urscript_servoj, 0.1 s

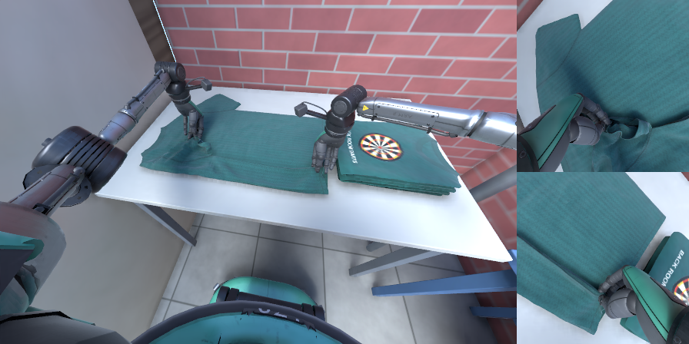R joints 95 33 -100 85 -93 76 -127, 501 -101 835, -58 1 -82, 82 0 -58, 0, tips 13 50 120, 21 58 126, 2 57 125, -13 51 122, -28 53 109. L joints 70 33 -43 50 52 -94 5, 586 343 838, -59 -1 -81, -81 -1 59, 0, tips 13 -55 118, 23 -55 125, 4 -60 127, -12 -50 122, -28 -51 109. Torso joints 229. Base. Head 10 45. Camera 140 14 1272, 59 12 -80, 17 -98 -2
servoj([1.6531, 0.5742, -1.7507, 1.4869, -1.6220, 1.3300, -2.2122]) # right
rq_move(255) # right
set_thumb([0.013, 0.050, 0.120]) # right
set_index([0.021, 0.058, 0.126]) # right
set_middle([0.002, 0.057, 0.125]) # right
set_ring([-0.013, 0.051, 0.122]) # right
set_little([-0.028, 0.053, 0.109]) # right
servoj([1.2155, 0.5737, -0.7461, 0.8650, 0.9119, -1.6482, 0.0910]) # left
rq_move(255) # left
set_thumb([0.013, -0.055, 0.118]) # left
set_index([0.023, -0.055, 0.125]) # left
set_middle([0.004, -0.060, 0.127]) # left
set_ring([-0.012, -0.050, 0.122]) # left
set_little([-0.028, -0.051, 0.109]) # left
set_torso([0.229])
set_base([0.000, 0.000, 0.0000])
set_head([0.1750, 0.7841])

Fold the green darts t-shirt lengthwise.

servoj([1.6527, 0.5661, -1.7485, 1.4720, -1.6202, 1.3312, -2.2192]) # right
set_thumb([0.017, 0.055, 0.115]) # right
set_index([0.020, 0.050, 0.121]) # right
set_middle([0.005, 0.057, 0.122]) # right
set_ring([-0.013, 0.061, 0.122]) # right
set_little([-0.028, 0.061, 0.110]) # right
servoj([1.2287, 0.5600, -0.7500, 0.8325, 0.9063, -1.6390, 0.0790]) # left
set_thumb([0.017, -0.054, 0.116]) # left
set_index([0.020, -0.050, 0.121]) # left
set_middle([0.004, -0.056, 0.123]) # left
set_ring([-0.013, -0.058, 0.122]) # left
set_little([-0.029, -0.060, 0.110]) # left
set_base([0.000, 0.000, -0.0001])
